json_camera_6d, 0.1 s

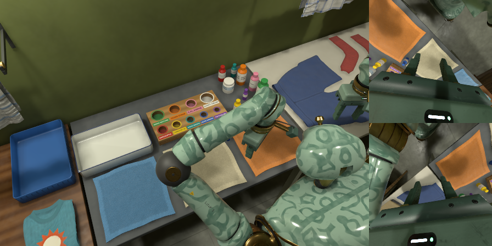R 516 -24 878, 4 61 79, -100 0 5, 50. L 217 78 861, 4 60 80, -60 66 -46, 50. Base. Camera 967, -4 -60 -80
{"right": {"position": [0.516, -0.024, 0.878], "rotation": [-0.027, 0.794, -0.607, -0.999, 0.003, 0.049], "gripper": 0.050}, "left": {"position": [0.217, 0.078, 0.861], "rotation": [0.801, 0.458, -0.386, -0.597, 0.659, -0.457], "gripper": 0.050}, "base": [0.000, 0.000, 0.000]}

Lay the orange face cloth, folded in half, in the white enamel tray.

{"right": {"position": [0.514, -0.027, 0.881], "rotation": [-0.183, 0.784, -0.593, -0.982, -0.121, 0.143], "gripper": 0.050}, "left": {"position": [0.216, 0.076, 0.862], "rotation": [0.884, 0.350, -0.309, -0.465, 0.722, -0.513], "gripper": 0.050}, "base": [0.000, 0.000, 0.000]}
